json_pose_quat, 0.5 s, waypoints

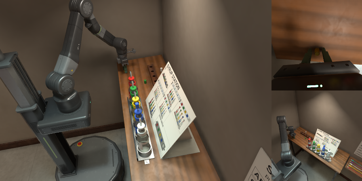R 437 327 18, 0 0 -100, 16 -99 0, 36. Base. Camera 425 -963 892, 4 76 -65, 98 -15 -11
{"arm": {"position": [0.437, 0.327, 0.018], "rotation": [0.001, -0.997, -0.081, 0.001], "gripper": 0.036}, "base": [0.000, 0.000, 0.000]}

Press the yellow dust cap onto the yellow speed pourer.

{"arm": {"position": [0.436, 0.319, 0.038], "rotation": [0.001, -0.997, -0.082, 0.001], "gripper": 0.000}}
